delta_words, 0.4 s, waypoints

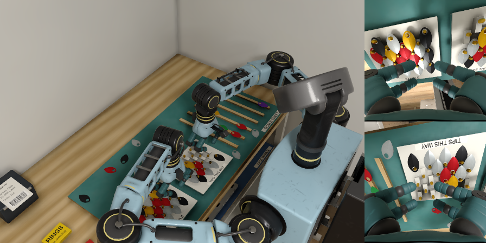R 59 946 871, 1 100 0, -69 1 -73, 28, tips 19 -22 109, 19 22 109, -19 22 109, -19 -22 109. L -52 946 693, 0 100 0, 72 0 69, 29, tips 19 22 109, 19 -23 110, -19 -22 109, -19 22 109. Base. Camera 1023, -1 69 72, 100 2 0

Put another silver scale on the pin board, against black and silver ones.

R right 1 away 1 open 1t500499500i500500500m500500500r500500500 L right 1 away 1t500500500i500499500m500501500r500499500 B500505375
